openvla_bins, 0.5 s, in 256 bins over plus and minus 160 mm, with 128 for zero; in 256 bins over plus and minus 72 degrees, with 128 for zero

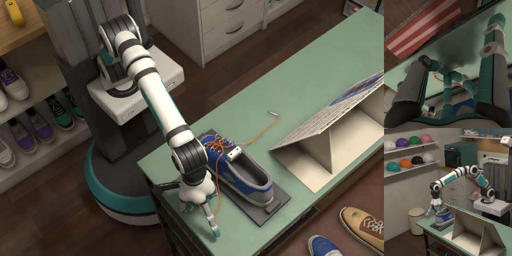R 18 211 1185, 9 57 81, 71 -61 35, 2, tips 0 -10 133, 103 -33 138, 7 9 133, -4 4 134, -106 -34 136. Base. Camera 1114, -8 -58 -81

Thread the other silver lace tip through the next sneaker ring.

137 108 94 115 162 142 0 128 128 128 128 128 128 128 128 128 128 128 128 128 128 128 128 128 128
